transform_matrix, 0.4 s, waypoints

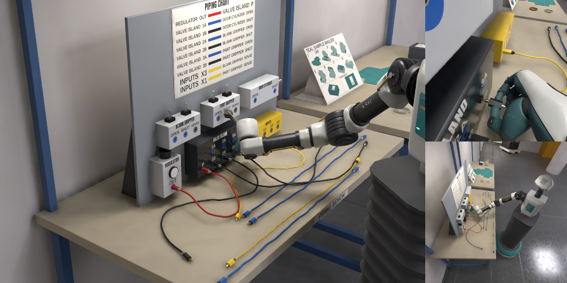R 325 -733 43, 34 -40 -85, -81 -58 -5, 2, tips 18 35 106, 18 58 108, 7 45 63, -10 43 56, -22 42 51. Base. Camera 909 1140 963, -23 -89 -40, -97 25 -1
matrix: 0.472 -0.814 0.337 0.325 -0.712 -0.578 -0.398 -0.733 0.519 -0.052 -0.853 0.043; gripper: 0.002; thumb: 0.018 0.035 0.106; index: 0.018 0.058 0.108; middle: 0.007 0.045 0.063; ring: -0.010 0.043 0.056; little: -0.022 0.042 0.051
base: 0.000 0.000 0.000

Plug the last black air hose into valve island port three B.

matrix: 0.477 -0.810 0.342 0.327 -0.712 -0.584 -0.391 -0.735 0.516 -0.057 -0.855 0.045; gripper: 0.000; thumb: 0.022 0.059 0.089; index: 0.024 0.035 0.091; middle: 0.007 0.045 0.064; ring: -0.010 0.043 0.057
